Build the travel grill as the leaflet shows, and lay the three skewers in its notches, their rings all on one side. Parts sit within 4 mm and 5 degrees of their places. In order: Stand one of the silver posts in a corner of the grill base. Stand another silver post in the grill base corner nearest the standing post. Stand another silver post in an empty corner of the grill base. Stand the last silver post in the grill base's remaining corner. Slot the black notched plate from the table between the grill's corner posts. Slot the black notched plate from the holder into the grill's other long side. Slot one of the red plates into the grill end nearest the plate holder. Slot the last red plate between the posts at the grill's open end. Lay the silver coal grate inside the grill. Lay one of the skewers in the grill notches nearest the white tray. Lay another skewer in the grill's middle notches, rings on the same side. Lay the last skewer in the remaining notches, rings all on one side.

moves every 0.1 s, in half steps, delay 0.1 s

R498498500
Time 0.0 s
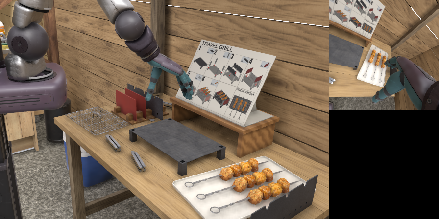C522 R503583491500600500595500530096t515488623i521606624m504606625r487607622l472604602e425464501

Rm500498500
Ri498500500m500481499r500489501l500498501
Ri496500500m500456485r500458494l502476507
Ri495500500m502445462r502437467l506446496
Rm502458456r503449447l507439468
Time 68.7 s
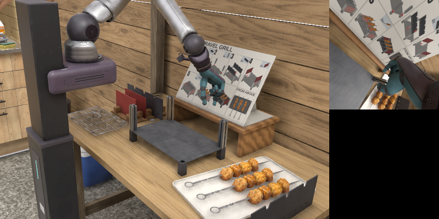C522 R541615572489592463575532558023t515520624i515573625m506543574r490541566l479539559e477500615

R409482605475496551500e412528585
R405482608470490544500e399538591
R404482612467484536500e389540586
R406482614468476526500e379534574
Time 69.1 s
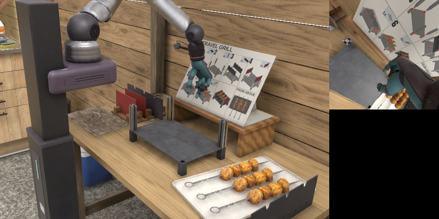C522 R528612587470582451563556554023t515520624i515573625m506543574r490541566l479539559e466503625

R407484617472468516500e369526561
R409486619475460505500e356518547
R409488621478452495500e348514534
R411490623484448488500e346508519
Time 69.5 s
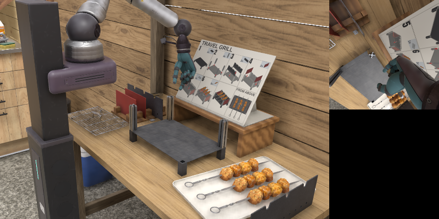C522 R512609609477569431546570555023t515520624i515573625m506543574r490541566l479539559e438508638

R415494624490444485500e352504504
R419500624500442484500e366496490
R423506625508440483500e382490480
R426512625517440482500e401480472
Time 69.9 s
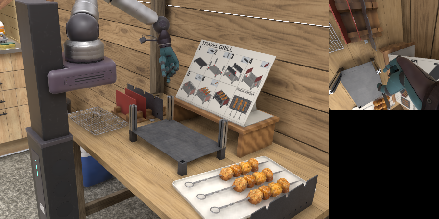C522 R501608627503567426535569564023t515520624i515573625m506543574r490541566l479539559e420508638

R429516624523440483500e423474469
R435522624528442488500e456466470
R441530621531444492500e493460475
R447538622534448499500e541452481
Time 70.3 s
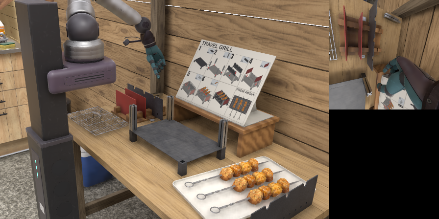C522 R490613651535575444512556582023t515520624i515573625m506543574r490541566l479539559e406503633

R454542619536450505500e585448485
R458544613537454509500e625450487
R463544608535458511500e657460485
R469544597531464510500e680476482
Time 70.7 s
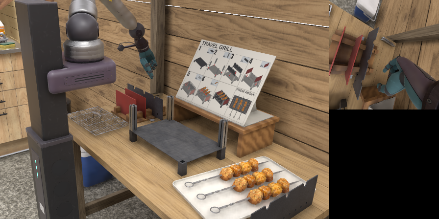C522 R483620670544584468489541591023t515520624i515573625m506543574r490541566l479539559e416497631

R476540590527468512500e678498484
R479540584524472513500e627524501
R480548590524472517500
R478560602525468522500
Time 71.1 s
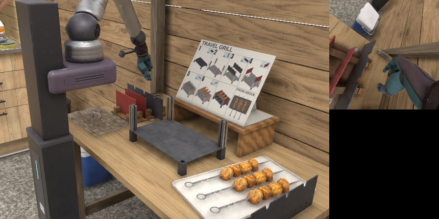C522 R478629687541591490468524592023t515520624i515573625m506543574r490541566l479539559e444498631

R480566606525468522500
R482568603523468521500
R484566589522472519500
R486564575518476517500
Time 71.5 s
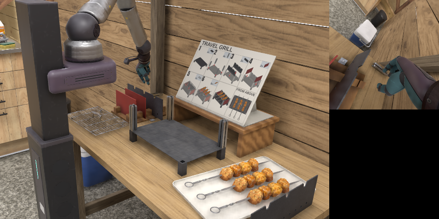C522 R475639704532594507452510587023t515520624i515573625m506543574r490541566l479539559e450510636

R490560555512482514500
R493558537
R497552522
R498542512
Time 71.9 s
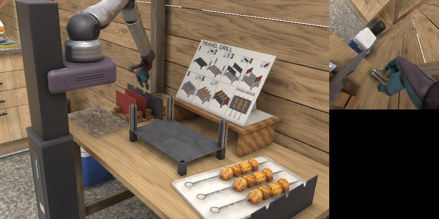C522 R473650714524596515444501583023t515520624i515573625m506543574r490541566l479539559e455527641

R501526504
hold
hold
hold
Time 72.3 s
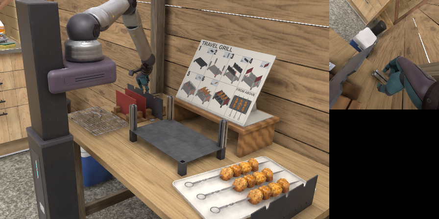C522 R473654715524596516444501583023t515520624i515573625m506543574r490541566l479539559e456530641

hold
hold
hold
R500498498
hold
hold
R501498496
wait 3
R480476483490502497500t500501500i500498500
R460454468479506493500t501506499i501493499m500500499r500500499l500500499
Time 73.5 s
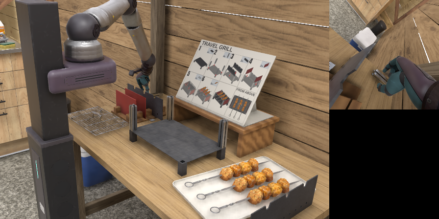C522 R473654715524596515444501583023t515520624i515573625m506543574r490541566l479539559e455530641

R437430455469508488500t500502500i500498500m500500501r500499500l500499500e380418506
R427418446464512485500t500507499i500493499m500500499r500500499l500500499e338418502
R422410439464514479500t500501500i500499500m500500501r500500501l500500501
R418406432471516476500t500499501i500502501
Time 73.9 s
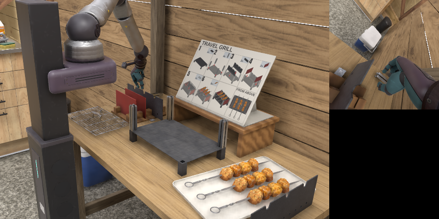C522 R463644707530595498448518583015t515525624i515568625m506543573r490540565l478539559e433516642

R417406428484516472500i500504501
R419410426498514471500
R435432441509510479500e415426442
R458454454514508486500e484434455
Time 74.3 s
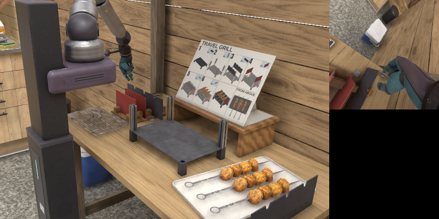C522 R450629696544589487459532585019t515523625i515571626m506543574r490540566l478539560e411502633

R480484453511506491500e564444472
R489490460513504494500e632446478
R491484475518500498500e681458474
R495478495530498504500e701482473
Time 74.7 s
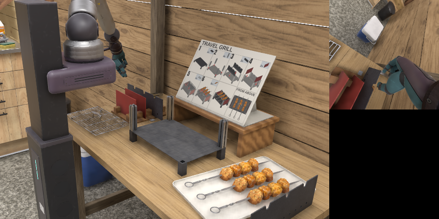C522 R447626689548587491463529588019t515523625i515571626m506543574r490540566l478539560e428493629

R501482506537496511500e700510471
R515496512537492521500
R530510520534490529500
R549520529531488537500
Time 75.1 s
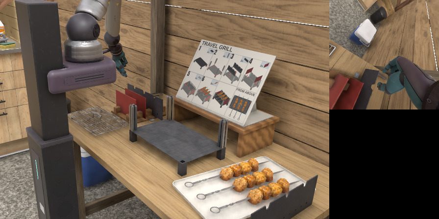C522 R448625690542590509460510591019t515523625i515571626m506543574r490540566l478539560e461497623

R562528537525486542500
R578536547518482545500
R591544555510480546500
R603550560502480543500
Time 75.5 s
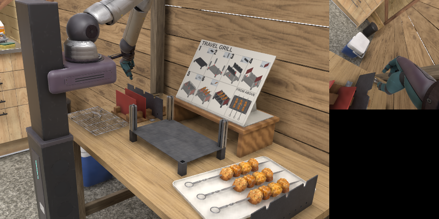C522 R456629698519595523453488587019t515523625i515571626m506543574r490540566l478539560e493519611

R608554563495480540500
R599556560489480533500e529646492
R584558554488482527500
R555558540489486519500
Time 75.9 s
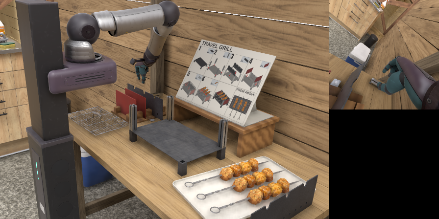C522 R472638709496598521447480582019t515523625i515571626m506543574r490540566l478539560e501544606

R526560528
R506554517
R497544510
R497528506
